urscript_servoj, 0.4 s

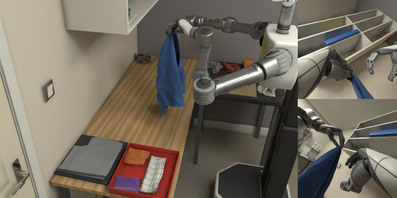R joints 49 64 -35 119 96 -18 -11, 659 -111 539, 37 69 -62, 29 54 79, 54, tips 13 15 133, 24 85 135, 7 84 135, -12 83 132. L joints 63 46 -51 130 2 -64 72, 637 7 616, 72 -39 -57, -50 28 -82, 0, tips 18 -46 135, 27 -56 136, 8 -53 134, -11 -51 132. Torso joints 858. Base. Camera 378 1663 1195, 20 -83 -53, -97 -24 0
servoj([0.8608, 1.1251, -0.6083, 2.0710, 1.6821, -0.3193, -0.1857]) # right
rq_move(123) # right
set_thumb([0.013, 0.015, 0.133]) # right
set_index([0.024, 0.085, 0.135]) # right
set_middle([0.007, 0.084, 0.135]) # right
set_ring([-0.012, 0.083, 0.132]) # right
servoj([1.1027, 0.7991, -0.8886, 2.2695, 0.0322, -1.1134, 1.2629]) # left
rq_move(255) # left
set_thumb([0.018, -0.046, 0.135]) # left
set_index([0.027, -0.056, 0.136]) # left
set_middle([0.008, -0.053, 0.134]) # left
set_ring([-0.011, -0.051, 0.132]) # left
set_torso([0.858])
set_base([0.000, 0.000, 0.0000])

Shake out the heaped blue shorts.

servoj([0.8527, 1.1332, -0.5933, 2.0753, 1.7034, -0.3264, -0.2004]) # right
rq_move(135) # right
set_thumb([0.013, 0.018, 0.134]) # right
set_index([0.025, 0.083, 0.135]) # right
set_middle([0.006, 0.083, 0.135]) # right
set_ring([-0.012, 0.083, 0.131]) # right
set_thumb([0.024, -0.092, 0.108]) # left
set_index([0.018, -0.029, 0.122]) # left
set_middle([0.006, -0.041, 0.128]) # left
set_ring([-0.011, -0.051, 0.131]) # left
set_base([0.000, 0.000, -0.0001])
